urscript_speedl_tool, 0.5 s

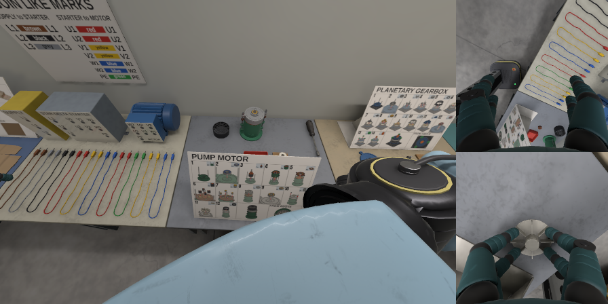R 356 667 154, 0 100 0, 57 0 -82, 38, tips 18 -27 130, 19 28 131, -19 27 131, -19 -27 131. L -496 330 77, 0 100 0, -44 0 90, 112, tips 19 66 131, 19 -66 131, -19 -66 131, -19 66 131. Base. Head -26 57. Camera 684, 0 84 54, 100 0 0

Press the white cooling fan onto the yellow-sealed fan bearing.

speedl(in_tool([0.072, -0.073, -0.111, 0.00, 0.00, 0.02]), a=5) # right
rq_move(203) # right
set_thumb([0.000, 0.000, 0.000]) # right
set_index([0.000, 0.000, 0.000]) # right
set_middle([0.000, 0.000, 0.000]) # right
set_ring([0.000, 0.000, 0.000]) # right
speedl(in_tool([0.000, -0.001, 0.000, 0.00, 0.00, 0.00]), a=5) # left
rq_move(0) # left
set_thumb([0.000, 0.000, 0.000]) # left
set_index([0.000, 0.000, 0.000]) # left
set_middle([0.000, 0.000, 0.000]) # left
set_ring([0.000, 0.000, 0.000]) # left
set_base([0.000, 0.000, 0.000])
set_head([0.00, 0.00])
